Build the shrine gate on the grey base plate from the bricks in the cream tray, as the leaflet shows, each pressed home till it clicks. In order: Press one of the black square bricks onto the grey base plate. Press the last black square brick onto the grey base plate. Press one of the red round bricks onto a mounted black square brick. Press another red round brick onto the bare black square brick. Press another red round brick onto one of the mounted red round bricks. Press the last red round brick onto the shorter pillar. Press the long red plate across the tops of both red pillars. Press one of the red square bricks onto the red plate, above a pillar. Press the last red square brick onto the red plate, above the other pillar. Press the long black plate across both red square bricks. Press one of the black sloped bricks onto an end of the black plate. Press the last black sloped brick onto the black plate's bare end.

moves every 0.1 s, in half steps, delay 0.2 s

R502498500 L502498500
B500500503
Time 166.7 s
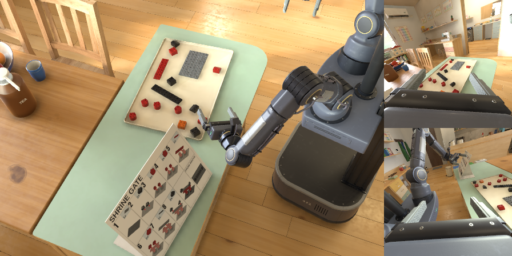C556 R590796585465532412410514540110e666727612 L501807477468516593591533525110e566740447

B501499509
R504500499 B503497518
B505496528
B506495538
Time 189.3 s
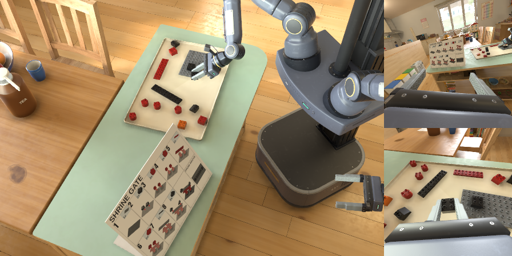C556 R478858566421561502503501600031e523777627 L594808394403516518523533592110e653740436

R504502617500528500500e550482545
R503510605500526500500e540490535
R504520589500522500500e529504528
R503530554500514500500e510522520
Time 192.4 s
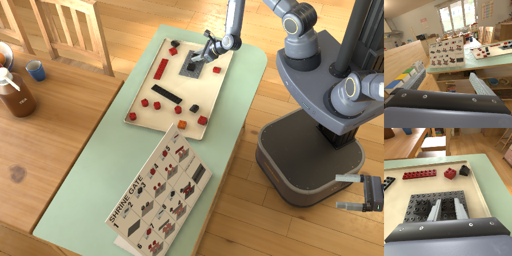C556 R479868601426562526533500595031e535780642 L594808394403516518523533592110e653740436

L502498500
hold
hold
R500480500
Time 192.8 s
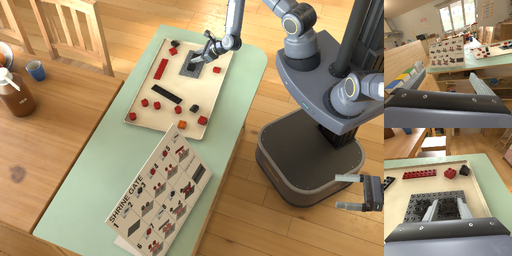C556 R479868600426562526533500595046e535780642 L594808394403516518523533592110e653740436

R498460498500498502500
R491444486500492502500
R478440467500486500500
R463454441500476500500
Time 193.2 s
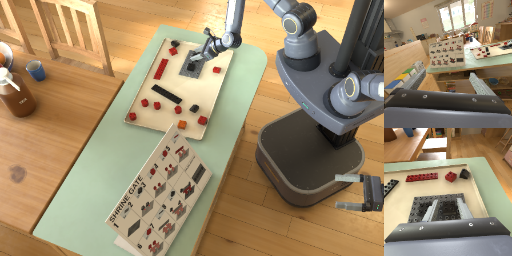C556 R478863600425561525532500595046e536776642 L594808394403516518523533592110e653740436

R452478425500470502500
R446494415500466502500
R444504413500464500500
R446508413500462500500
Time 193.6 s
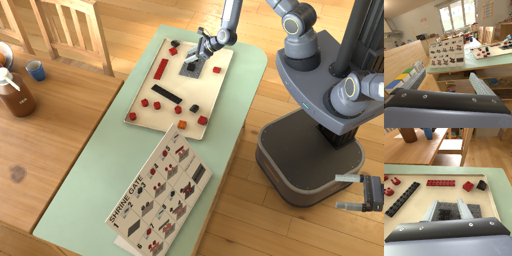C556 R470855587421561511514500599046e536769637 L594808394403516518523533592110e653740436

R448510414500464502500
R449510412500464502500
R449510412498464502500
R450508414498464502500
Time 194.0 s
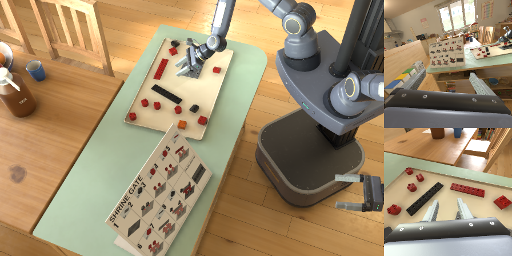C556 R458857568421560490487500599046e528773632 L594808394403516518523533592110e653740436

R450508416500464502500
R450508414500464500500
R452510415500464500500
R458506426498468502500
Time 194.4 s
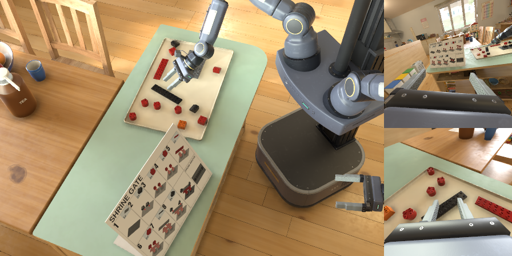C556 R447860549426560469462500592046e521778624 L594808394403516518523533592110e653740436

R464506437498472502500
R471504451500478500500
R479502463500484500500
R490500482
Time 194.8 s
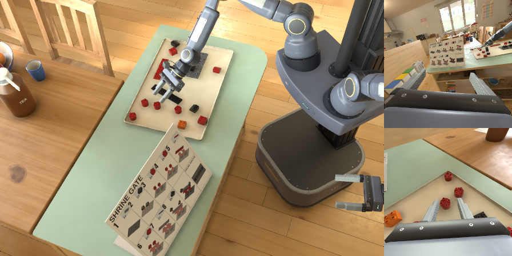C556 R438861535434559454444500583046e515781613 L594808394403516518523533592110e653740436

hold
hold
hold
hold
hold
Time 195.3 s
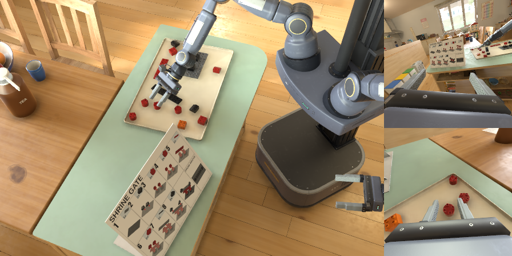C556 R435862530437559450438500578046e513781608 L594808394403516518523533592110e653740436

hold
R502500502
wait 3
R502518500
R502538500
R502538502
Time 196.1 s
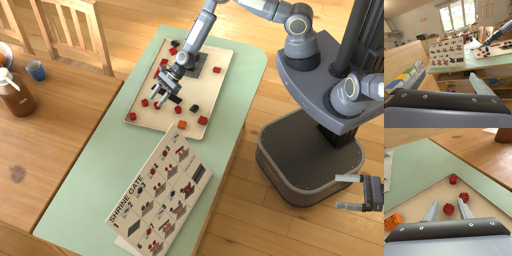C556 R436862530437559450438500578046e513781608 L594808394403516518523533592110e653740436

R500524502
R500510502
hold
R502498500
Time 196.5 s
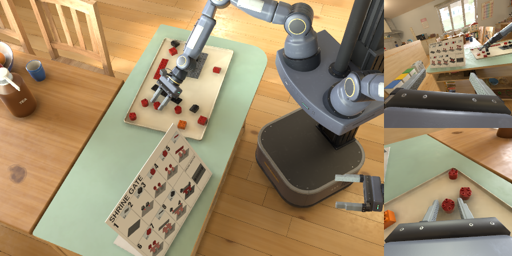C556 R436869530437559450438500578046e512788610 L594808394403516518523533592110e653740436

R502498500500500500460
R502498500500500500460
R502498500500500500460
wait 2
R502500502500500502463
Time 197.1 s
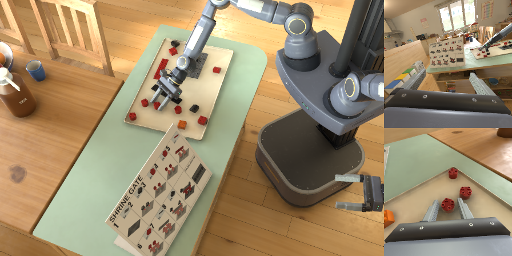C556 R436870530437559450438500578044e512789610 L594808394403516518523533592110e653740436

hold
hold
hold
hold
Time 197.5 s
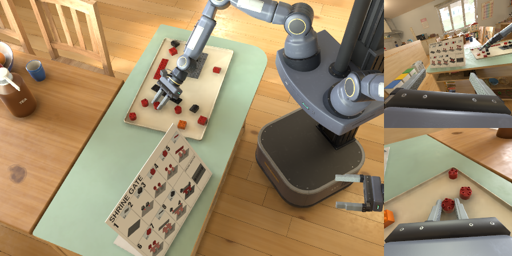C556 R436869530437559450438500578031e512790610 L594808394403516518523533592110e653740436

R503482505
R508464512500502500500
R522456531500508500500
R538466555500514500500
R550478574500518500500
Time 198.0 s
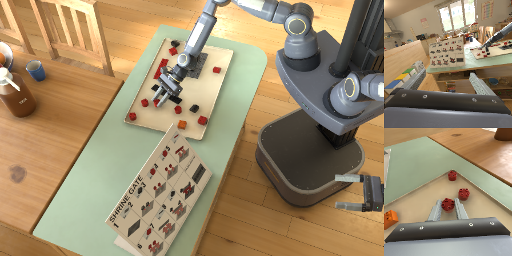C556 R437865532436559451439500579031e513786611 L594808394403516518523533592110e653740436

R558484585500520500500
R560488588500522500500
R560492588500522500500
R560492586500522500500
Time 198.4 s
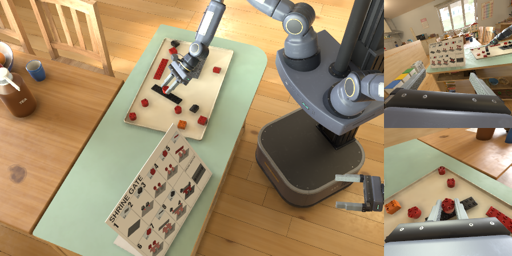C556 R448861548430559460450500587031e520781624 L594808394403516518523533592110e653740436

R561492588500524500500
R563492591500524500500
R560494588500522500500
R553496578500520500500
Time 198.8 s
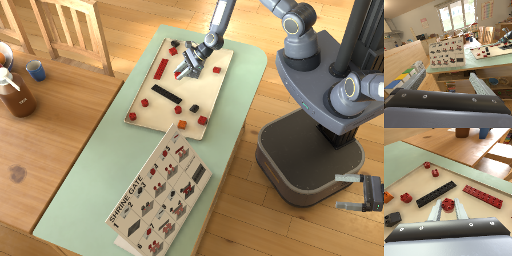C556 R461859566424559473466500594031e532779638 L594808394403516518523533592110e653740436

R546502565500516500500
R533510546500512500500
R521518529500508500500
R509514514
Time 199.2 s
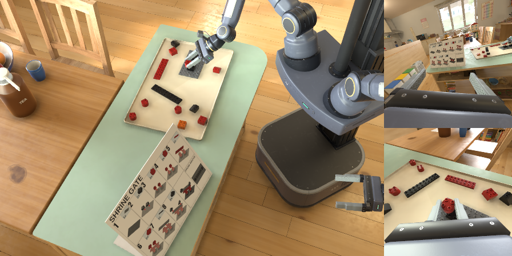C556 R471859581421559482478500598031e544777648 L594808394403516518523533592110e653740436

hold
hold
hold
hold
R502504500
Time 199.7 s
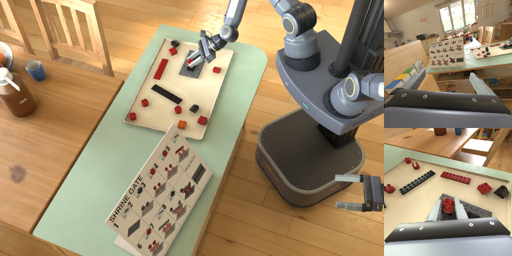C556 R473861585421559485482500598031e546780650 L594808394403516518523533592110e653740436

R502508500
R500506500
R500504500
R502508500
R502516500500498498500
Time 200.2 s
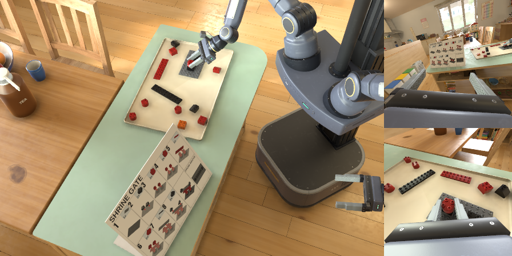C556 R473862584421559485481500598031e545781651 L594808394403516518523533592110e652740436

R502522500499500494500
R502524500499500494500
hold
hold
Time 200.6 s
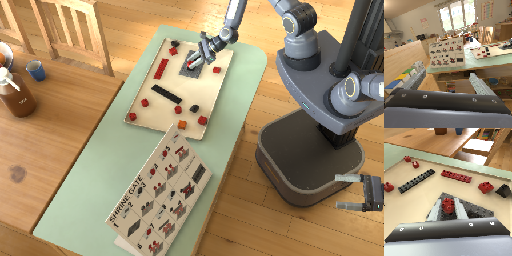C556 R473863584421559485481500598031e545782651 L594808394403516518523533592110e653740436

hold
hold
R502510500499500496500
R502502500498500500515
hold
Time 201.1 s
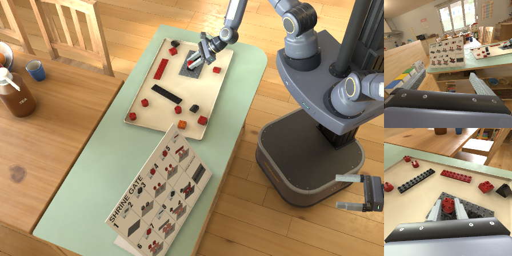C556 R473864584421559485481499598031e545783651 L594808394403516518523533592110e653740436

R502500500
hold
hold
hold
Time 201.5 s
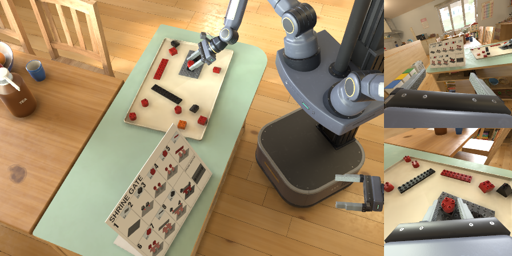C556 R473864584421559485481500598046e545783651 L594808394403516518523533592110e653740436

R500480500
R496460497
R487446485
R471446472500502500500
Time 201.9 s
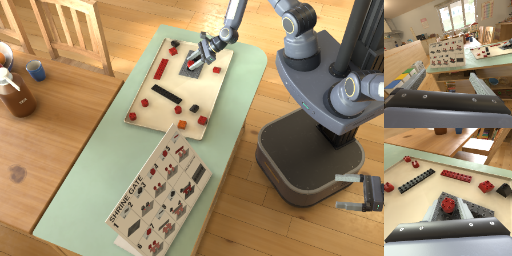C556 R473864584421559485481500598046e546782651 L594808394403516518523533592110e653740436

R450462455500504500500
R435484440500504500500
R430504434500504502500
R428512432500506502500
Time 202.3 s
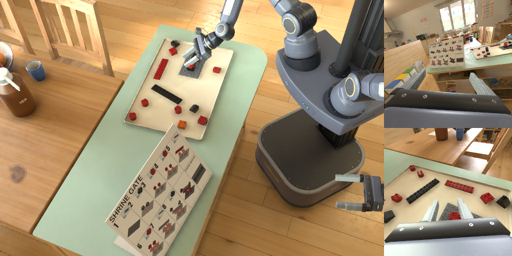C556 R469853580421559485482500598046e541772644 L594808394403516518523533592110e653740436

R426516432
R430516434500504500500
R430516434500504502500
R430516433500506502500
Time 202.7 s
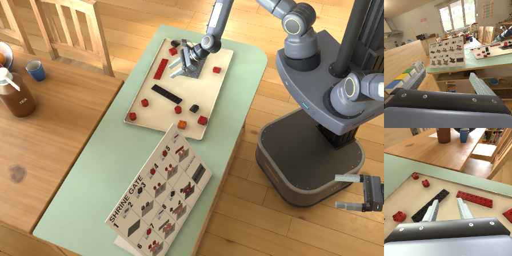C556 R453854565420559488486500599046e526779631 L594808394403516518523533592110e652740436

R430516433
R430516433500504500500
R436516442500506502500
R445512450
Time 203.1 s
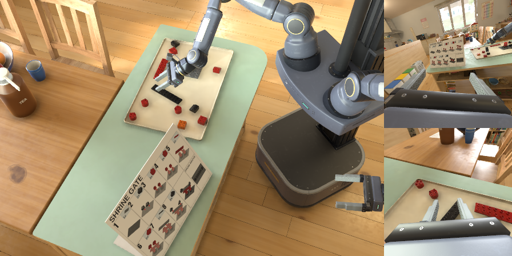C556 R435858549419558491489500599046e514787616 L594808394403516518523533592110e653740436

R457510461
R469506473500502500500
R482502486
hold
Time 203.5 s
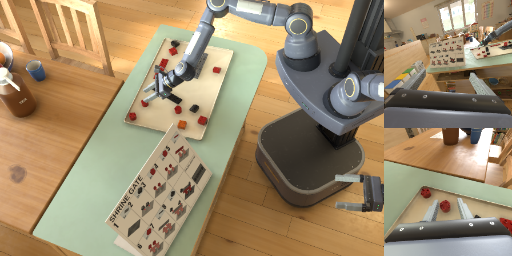C556 R424861539419558493492500600046e509793601 L594808394403516518523533592110e653740436

R502498502
hold
R502502502
R502520502
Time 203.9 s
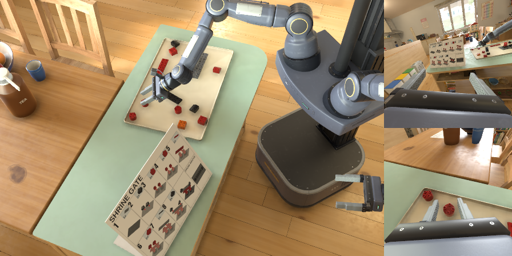C556 R421862536419558494493500600046e508795598 L594808394403516518523533592110e653740436

R502536502
R500536502
R500524502
R502510500
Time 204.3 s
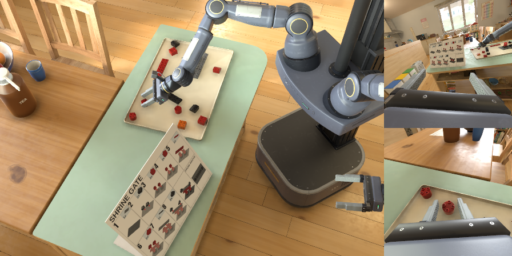C556 R421867536419558494493500600046e508797598 L594808394403516518523533592110e653740436

hold
hold
R502500502500500502460
R502500502500500502460
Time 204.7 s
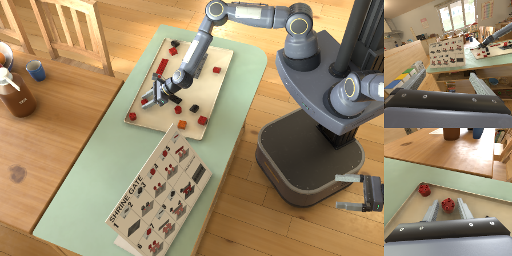C556 R421869536419558494493500600046e508800597 L594808394403516518523533592110e653740436

R502498502500500500460
hold
R500498500
R500500500500500500468
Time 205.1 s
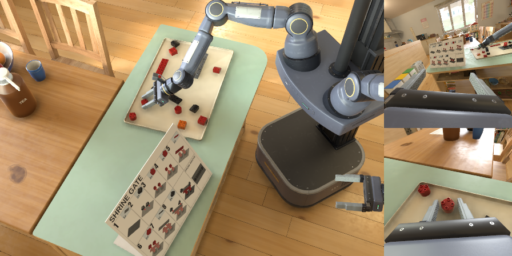C556 R421869536418558494493500600039e508800598 L594808394403516518523533592110e653740436

hold
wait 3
R508486510500504500500
R518474522500508500500
R532468541500516500500
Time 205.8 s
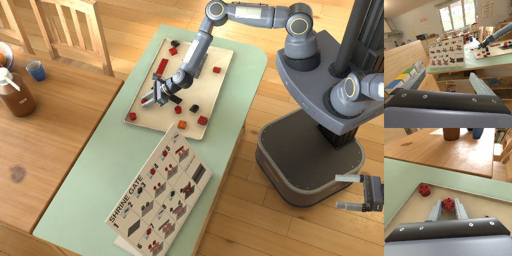C556 R421869536418558494493500600031e508800597 L594808394403516518523533592110e653740436

R548472557500522500500
R561476572500528500500
R567478579500532500500e515478544
R571480584500534500500
